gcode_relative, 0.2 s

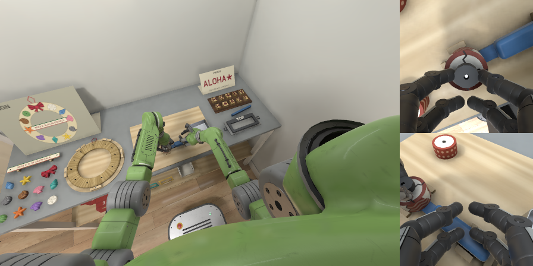R 545 -78 62, 55 47 -69, 65 -76 0, 6, tips 18 -11 147, 18 11 146, -18 11 147, -18 -11 147. L 514 43 63, 0 0 -100, -43 -90 0, 24, tips 18 19 146, 18 -20 146, -18 -9 143, -18 9 143. Base. Camera 96 -23 824, 50 -17 -85, -33 -94 0

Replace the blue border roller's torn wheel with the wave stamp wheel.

T1 G91 G1 X0.0 Y0.0 Z0.0 A0.0 B0.0 C0.0 S6.2
T2 G91 G1 X-0.8 Y-8.0 Z-0.8 A0.4 B-0.2 C24.7 S8.1
T2 M100 (thumb) -0.1 -3.9 -0.3
T2 M100 (index) 0.0 4.2 -1.4
T2 M100 (middle) 0.0 3.8 -0.5
T2 M100 (ring) 0.0 -3.3 -0.5
